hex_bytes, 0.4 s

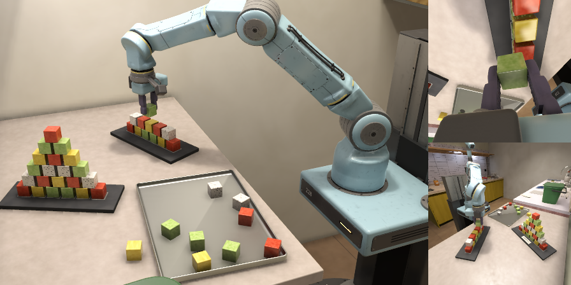R -197 534 1274, 0 100 0, 63 0 78, 30. Base. Camera 1543, 0 45 89, 100 0 0

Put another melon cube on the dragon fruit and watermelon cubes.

B249387E88078058A9969800800800
